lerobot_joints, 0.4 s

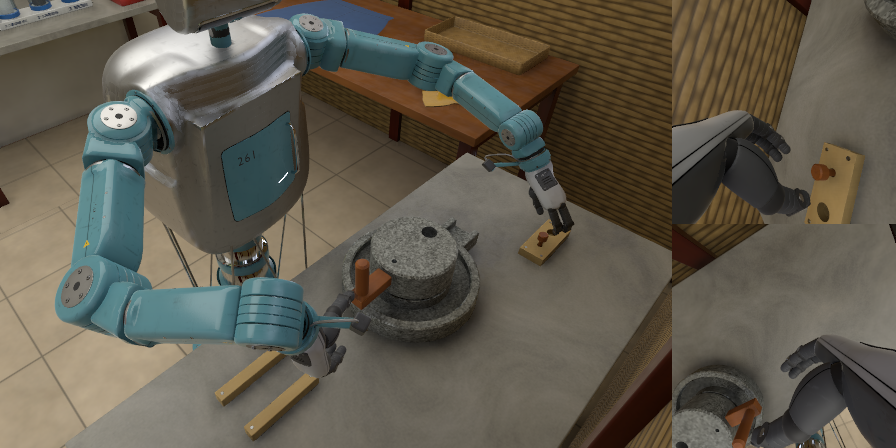R joints 77 45 -47 76 96 -104 110, 537 -237 268, -16 89 -43, 8 -42 -90, 77, tips 15 1 124, 21 92 125, 4 93 125. L joints 76 47 -76 69 64 -42 -13, 669 364 107, 21 31 -93, -84 55 -1, 51, tips 15 -14 125, 21 -80 125, 4 -80 126. Torso joints 292. Base. Camera 788 -561 863, -45 57 -69, 79 61 -1
{"right_j1.pos": 77.3, "right_j2.pos": 45.0, "right_j3.pos": -47.0, "right_j4.pos": 76.1, "right_j5.pos": 95.7, "right_j6.pos": -104.5, "right_j7.pos": 109.8, "right_grip.pos": 80, "right_thumb_x.pos": 14.9, "right_thumb_y.pos": 0.9, "right_thumb_z.pos": 124.1, "right_index_x.pos": 20.8, "right_index_y.pos": 92.2, "right_index_z.pos": 125.4, "right_middle_x.pos": 4.4, "right_middle_y.pos": 92.9, "right_middle_z.pos": 125.1, "left_j1.pos": 76.2, "left_j2.pos": 47.3, "left_j3.pos": -75.8, "left_j4.pos": 68.7, "left_j5.pos": 63.8, "left_j6.pos": -42.0, "left_j7.pos": -13.3, "left_grip.pos": 53, "left_thumb_x.pos": 14.7, "left_thumb_y.pos": -13.9, "left_thumb_z.pos": 124.6, "left_index_x.pos": 21.1, "left_index_y.pos": -79.7, "left_index_z.pos": 125.3, "left_middle_x.pos": 4.0, "left_middle_y.pos": -79.7, "left_middle_z.pos": 125.6, "t1.pos": 292.2, "forward.pos": 0.0, "left.pos": 0.0, "turn_left.pos": 0.0}

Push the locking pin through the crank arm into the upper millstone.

{"right_j1.pos": 77.4, "right_j2.pos": 45.0, "right_j3.pos": -47.0, "right_j4.pos": 76.0, "right_j5.pos": 95.7, "right_j6.pos": -104.5, "right_j7.pos": 109.8, "right_grip.pos": 80, "right_thumb_x.pos": 15.0, "right_thumb_y.pos": 1.7, "right_thumb_z.pos": 124.1, "right_index_x.pos": 20.9, "right_index_y.pos": 91.9, "right_index_z.pos": 125.5, "right_middle_x.pos": 4.3, "right_middle_y.pos": 92.7, "right_middle_z.pos": 125.1, "left_j1.pos": 75.8, "left_j2.pos": 46.9, "left_j3.pos": -76.0, "left_j4.pos": 68.5, "left_j5.pos": 62.6, "left_j6.pos": -41.6, "left_j7.pos": -12.7, "left_grip.pos": 54, "left_thumb_x.pos": 14.8, "left_thumb_y.pos": -13.0, "left_thumb_z.pos": 124.6, "left_index_x.pos": 21.0, "left_index_y.pos": -80.2, "left_index_z.pos": 125.3, "left_middle_x.pos": 4.1, "left_middle_y.pos": -79.8, "left_middle_z.pos": 125.6, "t1.pos": 292.2, "forward.pos": 0.1, "left.pos": 0.0, "turn_left.pos": 0.0}
